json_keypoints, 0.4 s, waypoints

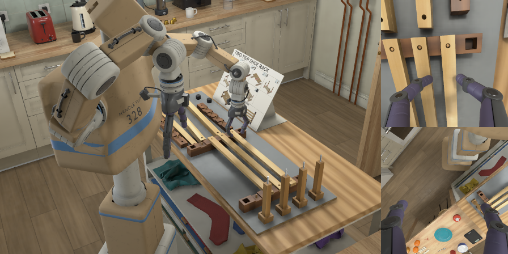R 284 -199 526, 0 0 -100, 0 100 0, 126, tips 0 -74 146, 0 74 147. L 306 522 91, -2 3 -100, 73 69 0, 40, tips 0 28 146, 0 -28 147. Base. Camera 629 -1106 1161, -27 80 -53, 96 29 -5
{"right": {"points": [283.8, -199.4, 646.3, 283.5, -272.4, 526.2, 283.6, -126.3, 526.3], "thumb": [0.0, -74.4, 146.1], "index": [0.0, 73.7, 146.7]}, "left": {"points": [308.4, 518.3, 210.5, 327.5, 542.1, 90.7, 283.9, 500.9, 90.6], "thumb": [0.0, 28.4, 146.3], "index": [0.0, -28.2, 146.9]}, "base": [0.0, 0.0, 0.000]}

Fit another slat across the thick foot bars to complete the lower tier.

{"right": {"points": [283.4, -199.3, 646.4, 283.2, -272.3, 526.4, 283.4, -126.2, 526.5], "index": [0.0, 73.6, 146.8]}, "left": {"points": [181.8, 631.9, 214.7, 202.5, 652.8, 94.6, 158.1, 612.8, 94.9], "index": [0.0, -28.1, 147.3]}}
